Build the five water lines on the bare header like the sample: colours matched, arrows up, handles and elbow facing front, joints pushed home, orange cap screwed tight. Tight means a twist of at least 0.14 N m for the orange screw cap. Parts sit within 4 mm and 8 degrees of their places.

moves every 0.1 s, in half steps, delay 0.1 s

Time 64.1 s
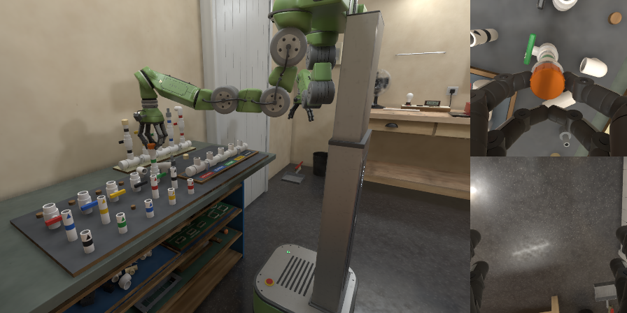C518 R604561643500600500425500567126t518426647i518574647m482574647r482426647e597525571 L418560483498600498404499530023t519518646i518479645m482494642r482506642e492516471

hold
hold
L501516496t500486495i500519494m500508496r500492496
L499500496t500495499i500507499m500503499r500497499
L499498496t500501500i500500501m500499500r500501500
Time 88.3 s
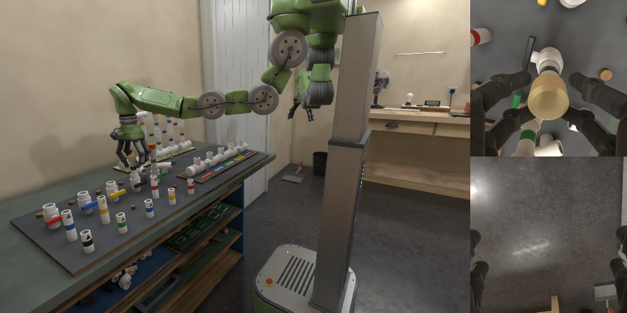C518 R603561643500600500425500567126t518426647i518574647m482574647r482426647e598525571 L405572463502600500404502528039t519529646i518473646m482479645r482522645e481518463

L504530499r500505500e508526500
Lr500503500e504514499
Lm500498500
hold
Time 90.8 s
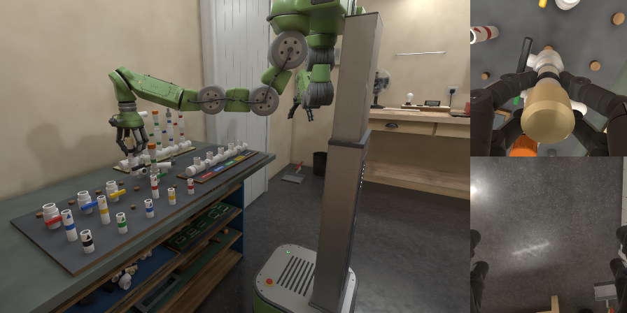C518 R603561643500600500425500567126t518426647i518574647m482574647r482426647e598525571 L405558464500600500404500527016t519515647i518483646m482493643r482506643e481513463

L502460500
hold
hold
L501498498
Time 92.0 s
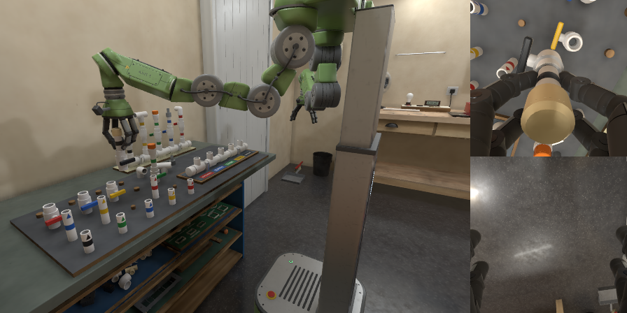C518 R603561620500600500425500567126t518426647i518574647m482574647r482426647e597525548 L405549441500600500404500527016t519515647i518483646m482493643r482506643e480506440

B469549500
B473542500
B480532500
B487520500
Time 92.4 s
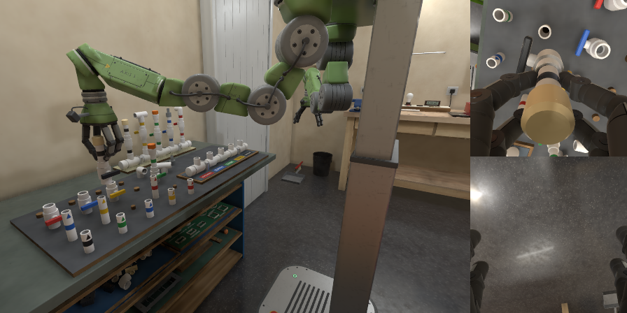C518 R603560596500600501425500567126t518426647i518574647m482574647r482426647e597525524 L405549417500600500404500527016t519515647i518483646m482493643r482506643e479506417

B495509500
hold
hold
hold
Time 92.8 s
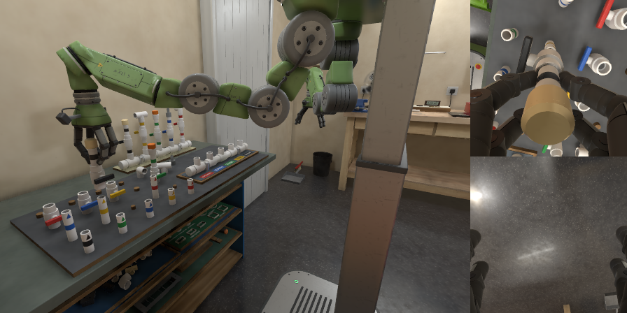C518 R603560589500600501425500567126t518426647i518574647m482574647r482426647e597525518 L405549411500600500404500527016t519515647i518483646m482493643r482506643e479506411

hold
hold
hold
hold
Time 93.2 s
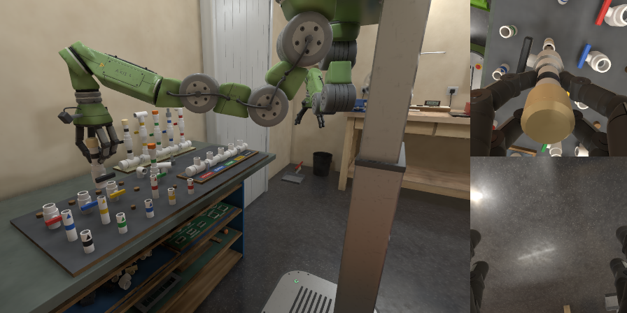C518 R603561590500600500426500567126t518426647i518574647m482574647r482426647e597525518 L405549412500600500404500527016t519515647i518483646m482493643r482506643e479506411

hold
hold
hold
hold
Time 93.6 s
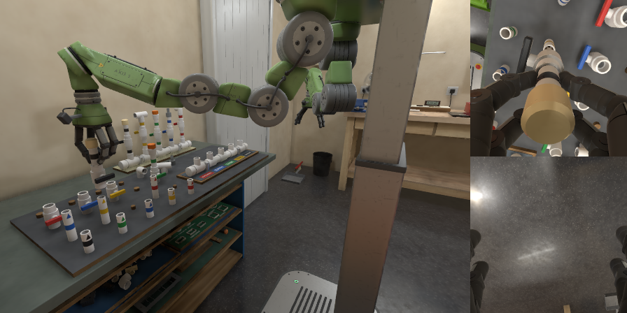C518 R603561590500600500425500567126t518426647i518574647m482574647r482426647e597525518 L405549412500600500404500527016t519515647i518483646m482493643r482506643e479506411

L504498493
L511504477
L520510456
L527516435500502500500
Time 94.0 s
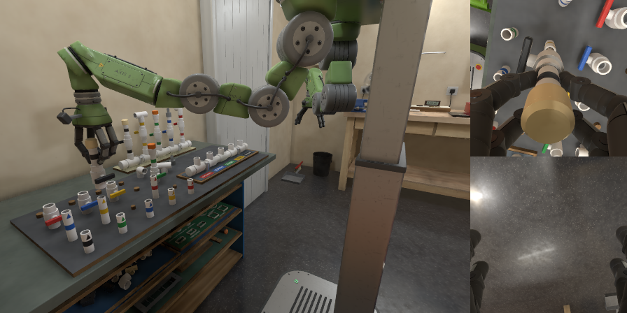C518 R603561590500600500426500567126t518426647i518574647m482574647r482426647e597525518 L405549410500600500404500527016t519515647i518483646m482493643r482506643e480507410

L532516422
L536520414
L536520414500502500500
L534520417
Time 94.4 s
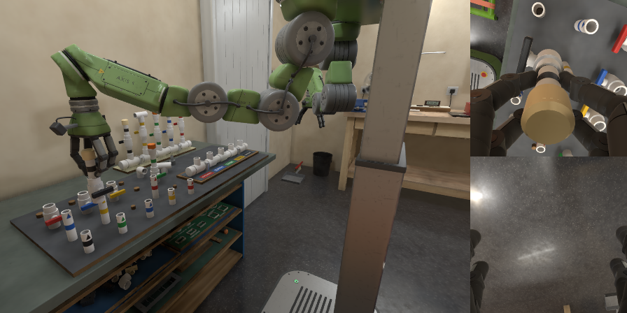C518 R603561590500600500425500567126t518426647i518574647m482574647r482426647e597525518 L411553395500600500404500528016t519515647i518483646m482493643r482506643e485512403

L530518424500502498500
L526514440
L521510453
L512504474
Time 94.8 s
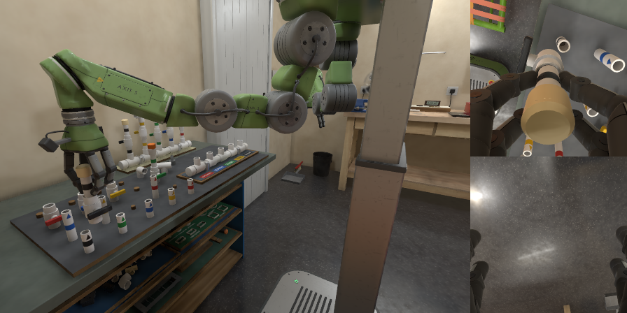C518 R603561590500600500425500567126t518426647i518574647m482574647r482426647e597525518 L417557380501600501404500530016t519515647i518483646m482493643r482506643e489515397

L506500490
hold
hold
hold
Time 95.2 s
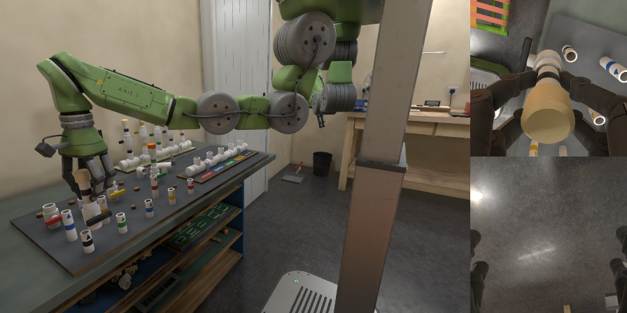C518 R603561590500600500425500567126t518426647i518574647m482574647r482426647e597525518 L419558376501600500405501530016t519515647i518483646m482493643r482506643e490516395

hold
L481500507
L461504516498496500500
L455514518
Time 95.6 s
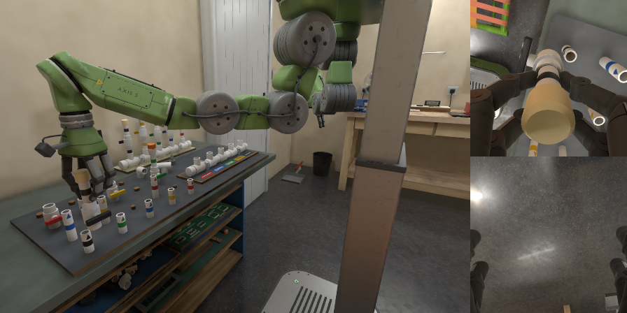C518 R603561590500600500425500567126t518426647i518574647m482574647r482426647e597525518 L417558377501600500404501530016t519515647i518483646m482493643r482506643e489516395

L465520515
L481520507
L497514503
L504512499
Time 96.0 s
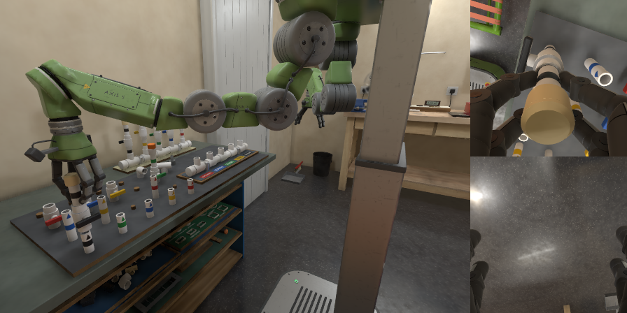C518 R603561590501600500425500567126t518426647i518574647m482574647r482426647e597525518 L409562379501600499404502528016t519515647i518483646m482493643r482506643e482516396

L504512501
L502514501500500502500
L500512502
L501506498
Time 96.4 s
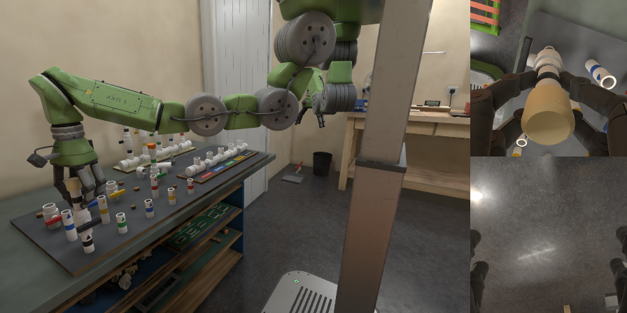C518 R603561590500600500426500567126t518426647i518574647m482574647r482426647e597525518 L410565380501600500404501528016t519515647i518483646m482493643r482506643e483518396

hold
L504498499
hold
L502500501
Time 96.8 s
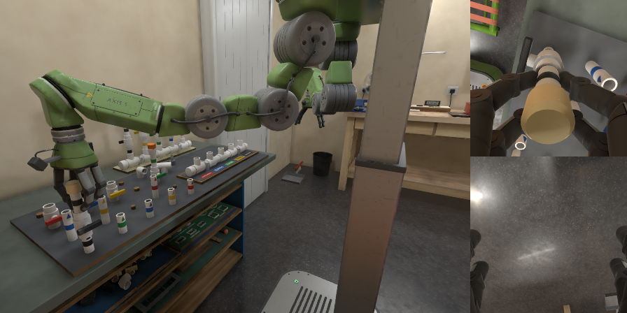C518 R603561590500600500425500567126t518426647i518574647m482574647r482426647e597525518 L410566379500600500404500528016t519515647i518483646m482493643r482506643e483519396

L502506500
L502512500
L502514500
L504512501
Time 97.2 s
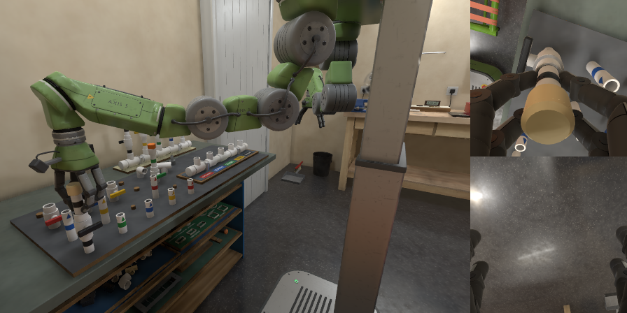C518 R603561590500600500426500567126t518426647i518574647m482574647r482426647e597525518 L410567379500600500404500528016t519515647i518483646m482493643r482506643e483519396

L506514500
L504520501
L504524501
L506528500
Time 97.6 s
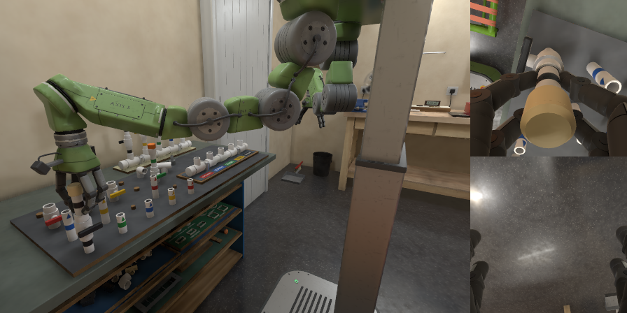C518 R603561590500600500426500567126t518426647i518574647m482574647r482426647e597525518 L410569380499600499404499528015t519515646i518484646m482493643r482506643e484520397

L506532500
L506536500
hold
hold
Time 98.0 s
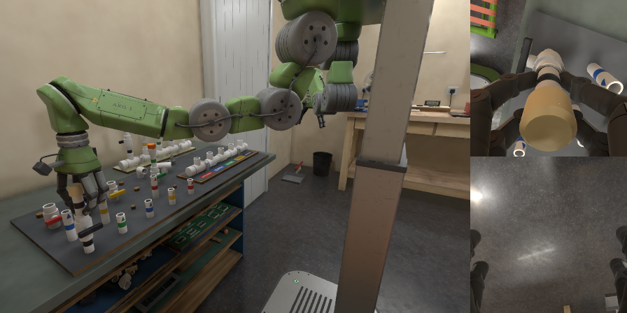C518 R604561590500600500425500567126t518426647i518574647m482574647r482426647e597525518 L410569380498600498404499528015t519515646i518484645m482493643r482506643e484521397

hold
L502516500
L498498499
L497484497
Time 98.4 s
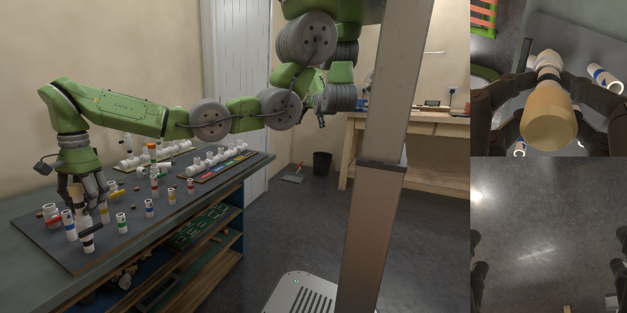C518 R604561590500600500425500567126t518426647i518574647m482574647r482426647e597525518 L410569380499600498404499528015t519515646i518484645m482493643r482506643e484521397

L500472498
L504460499
L506454499
L504458499
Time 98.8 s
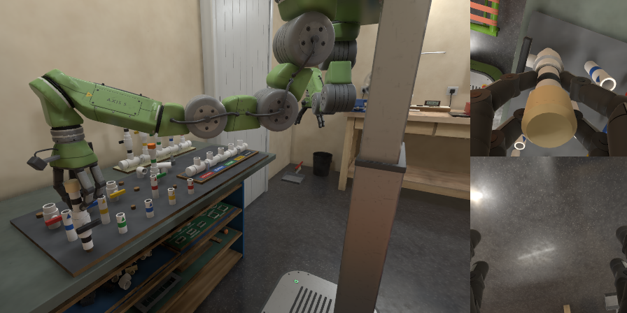C518 R603560590501600501425500567126t518426647i518574647m482574647r482426647e597525518 L409565380500600499404500528015t519515647i518484646m482493643r482506643e483518397

L502464501
L500480500
L500492500
hold
